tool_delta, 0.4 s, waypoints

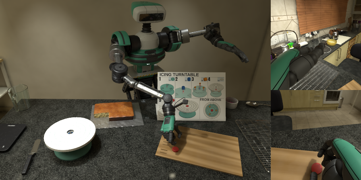R 212 731 798, 44 85 -28, -54 0 -84, 23, tips 16 21 107, 17 73 106, 6 44 72, -10 40 65, -22 39 58. L 495 399 1048, -12 74 -66, -83 29 48, 27, tips 68 -87 86, 31 -125 114, 6 -134 119, -20 -126 113, -45 -107 98. Base. Camera 787, 0 48 88, 100 0 0

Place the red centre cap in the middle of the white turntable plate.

R493503517500500500507t500495501i499505501m500500502r500500501l501500501 L500500500500500500501t500500500i500497496m500500500l500501500 B500500500
